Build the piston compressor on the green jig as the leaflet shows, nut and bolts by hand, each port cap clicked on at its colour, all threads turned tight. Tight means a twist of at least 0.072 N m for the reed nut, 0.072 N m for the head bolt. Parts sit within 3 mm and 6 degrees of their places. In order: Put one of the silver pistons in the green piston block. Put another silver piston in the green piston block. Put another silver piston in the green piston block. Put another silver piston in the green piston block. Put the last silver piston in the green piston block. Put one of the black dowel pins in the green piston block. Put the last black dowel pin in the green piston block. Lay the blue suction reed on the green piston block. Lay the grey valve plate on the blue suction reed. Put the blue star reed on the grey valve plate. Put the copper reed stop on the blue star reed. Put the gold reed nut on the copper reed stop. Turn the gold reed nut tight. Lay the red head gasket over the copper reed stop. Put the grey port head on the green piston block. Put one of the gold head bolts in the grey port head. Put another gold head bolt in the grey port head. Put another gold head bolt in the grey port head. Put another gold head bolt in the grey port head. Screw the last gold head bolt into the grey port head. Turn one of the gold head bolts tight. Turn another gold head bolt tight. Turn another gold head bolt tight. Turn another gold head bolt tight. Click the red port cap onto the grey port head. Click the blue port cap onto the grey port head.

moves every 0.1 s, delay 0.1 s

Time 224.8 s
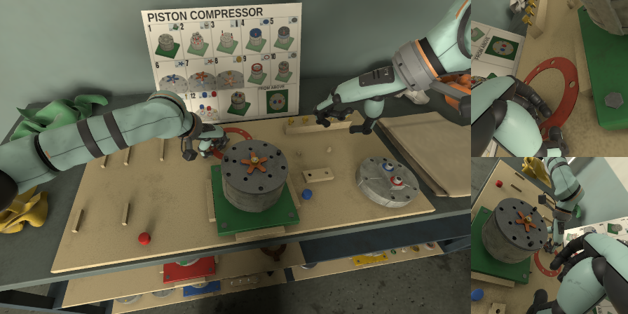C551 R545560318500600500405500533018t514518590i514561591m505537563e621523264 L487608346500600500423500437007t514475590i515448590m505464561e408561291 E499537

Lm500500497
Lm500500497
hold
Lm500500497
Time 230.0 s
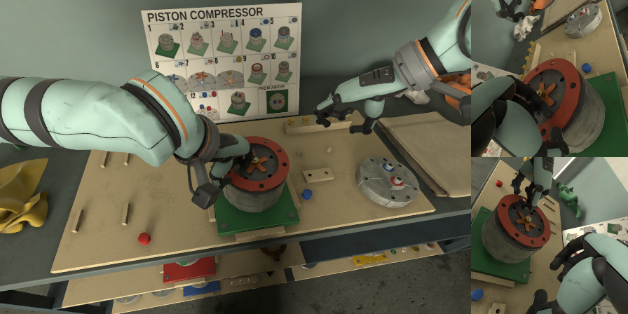C551 R545560318500600500405500533018t514518590i514561591m505537563e621523264 L500575304502600495428498430007t514475591i515449591m505462553e408533293 E499537

L499502499
hold
hold
Lt501494497i501504498
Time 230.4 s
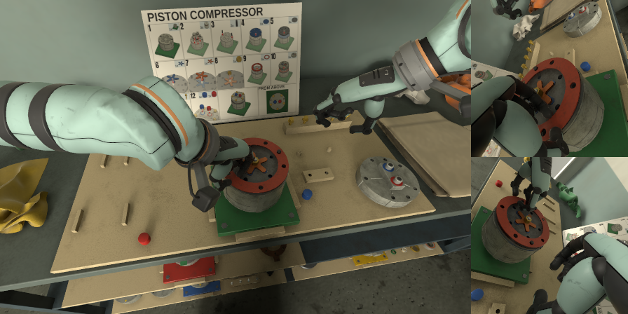C552 R545560318500600500405500533018t514518590i514561591m505537563e621523264 L500576304502600495428498430007t514475591i515449591m505462553e408535293 E499537

Lt500496498i500503499
Rt500498503i500503505m500500503 Lm500500501
Rt500491511i500512512m499501518 Lm500500502
Rt501480513i501522512m498519535 Lt501496498
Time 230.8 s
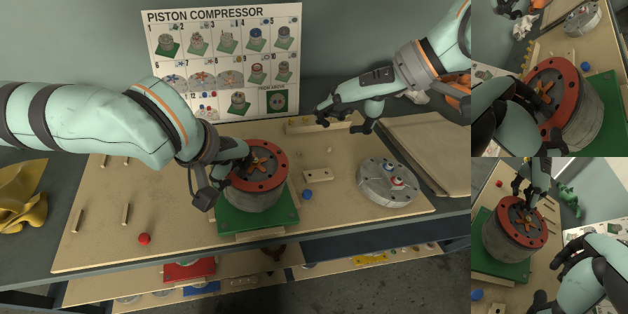C552 R545560318500600500405500533020t514517592i514563595m505536565e621523264 L500576304502600495428498430007t514475591i515449591m505463553e408535293 E499537

Rt501476509i503523506m498546537
Rt500481503i504515502m499545524
Rt498490500m500534508
Ri502502500m500517500
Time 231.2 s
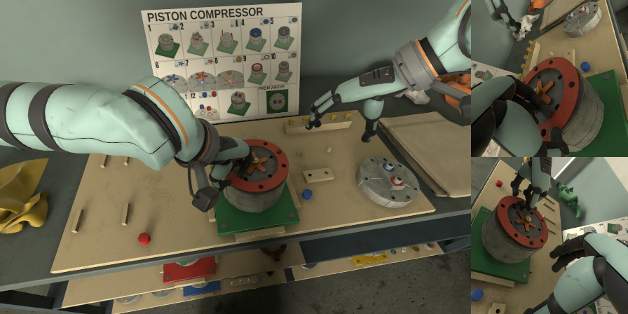C552 R545560318500600500405500533079t514492604i517588604m503578606e621523264 L500576304502600495428498430007t514475591i515449591m505462555e408535293 E499537

Rt499498499
Rt500499500
hold
hold
